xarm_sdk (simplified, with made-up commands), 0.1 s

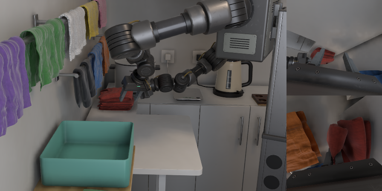R 643 -67 85, 90 40 -19, -17 -8 -98, 7. L 505 157 126, 50 -28 -82, 62 77 12, 60. Base. Camera -232 1596 645, 40 -87 -30, -91 -42 1
right.set_servo_cartesian([643.3, -66.7, 85.1, -101.1, -0.2, -66.1])
right.set_gripper_position(57)
left.set_servo_cartesian([505.1, 156.7, 126.1, 171.4, 34.1, 136.2])
left.set_gripper_position(462)
base.move(0.0, 0.0, 0.0)

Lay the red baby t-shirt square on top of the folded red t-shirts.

right.set_servo_cartesian([640.7, -67.4, 75.7, -100.0, 0.0, -66.1])
right.set_gripper_position(51)
left.set_servo_cartesian([505.3, 156.7, 126.0, 171.3, 34.2, 136.2])
base.move(0.2, 0.0, 0.0)
